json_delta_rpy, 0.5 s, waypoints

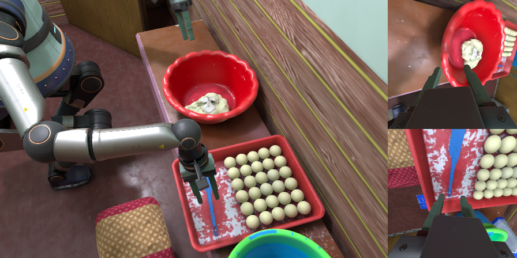R 444 -637 108, 14 -29 -95, 97 -14 19, 34. L 573 -68 183, 9 -52 -85, 14 -84 52, 50. Camera 321 -918 838, 18 56 -81, 95 -32 -1

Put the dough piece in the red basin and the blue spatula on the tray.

{"right": {"position": {"x": -8.0, "y": 7.0, "z": 21.7}, "rotation": {"roll": 0.3, "pitch": 0.2, "yaw": 0.0}}, "left": {"position": {"x": -1.5, "y": 2.5, "z": 24.9}, "rotation": {"roll": -0.1, "pitch": 0.2, "yaw": -0.1}}}
